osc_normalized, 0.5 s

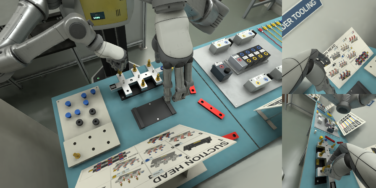R 455 -2 114, 1 0 -100, 34 94 0, 0, tips 17 38 134, 17 61 134, 7 49 68, -11 47 60. L 694 92 326, 0 0 -100, -100 0 0, 104, tips 9 10 133, 25 -112 135, 7 -113 135, -11 -113 131. Base. Camera 911 -21 642, -50 13 -86, 25 97 0

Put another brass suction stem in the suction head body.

[-0.009, -0.005, -0.054, 0.000, 0.000, 0.000, 1.00, 0.000, 0.000, 0.000, 0.000, 0.000, 0.000, 0.000, 0.000, 0.000, 0.000, 0.000, 0.000, 0.000, 0.000, 0.000, 0.000, 0.000, 0.000, -1.00, 0.000, 0.000, 0.000, 0.000, 0.000, 0.000, 0.000, 0.000, 0.000, 0.000, 0.000, 0.000, 0.000, 0.000, 0.000]
